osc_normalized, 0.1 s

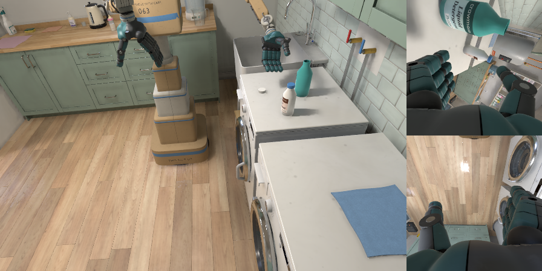R 680 8 1205, 0 0 -100, 0 100 0, 156, tips 0 -96 181, 43 93 184, 14 93 184, -14 93 184, -43 93 184. L 481 720 1035, 87 9 -48, 43 32 84, 111, tips 0 69 180, 43 -67 184, 14 -67 184, -14 -67 184, -43 -67 184. Camera 1801 325 1683, -75 -5 -66, 2 100 -10

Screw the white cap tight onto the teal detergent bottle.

[0.000, 0.000, 0.000, 0.000, 0.000, 0.000, -1.00, 0.000, 0.000, 0.000, 0.000, 0.000, 0.000, 0.000, 0.000, 0.000, 0.000, 0.000, 0.000, 0.000, 0.000, 0.000, 0.006, 0.010, -0.010, -0.062, -0.065, 0.100, -0.43, 0.000, 0.000, 0.000, 0.000, 0.000, 0.000, 0.000, 0.000, 0.000, 0.000, 0.000, 0.000, 0.000, 0.000, 0.000]
